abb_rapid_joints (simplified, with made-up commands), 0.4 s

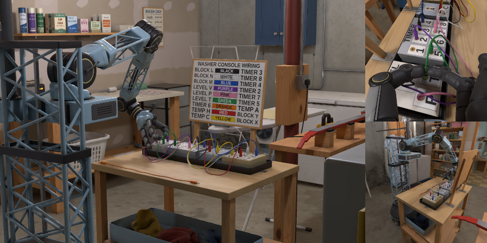R joints 1 73 37 87 -85 90 -107, 750 61 91, 7 -80 -60, -100 -4 -5, 1, tips 0 -14 157, 30 113 166, 0 11 158, -30 109 169. Torso joints 678. Base. Camera -1437 -1425 607, 83 53 -16, 53 -85 -1
MoveAbsJ [1.5,72.6,36.8,86.5,-84.6,90.4,-107.2], v10, fine, tool0;
g_MoveTo 1.0;
Set_thumb [0.0,-13.6,156.5];
Set_index [30.3,112.7,166.4];
Set_middle [0.0,10.8,158.4];
Set_ring [-30.3,109.3,168.6];
Set_torso [677.8];
Set_base [0.0,0.0,0.0];

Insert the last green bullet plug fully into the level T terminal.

MoveAbsJ [1.9,72.0,37.6,87.1,-84.7,91.1,-107.2], v30, fine, tool0;
g_MoveTo 6.7;
Set_thumb [0.0,-17.0,158.1];
Set_index [30.3,125.0,156.9];
Set_middle [0.0,11.8,160.2];
Set_ring [-30.3,124.3,157.0];
Set_base [0.1,0.0,0.0];
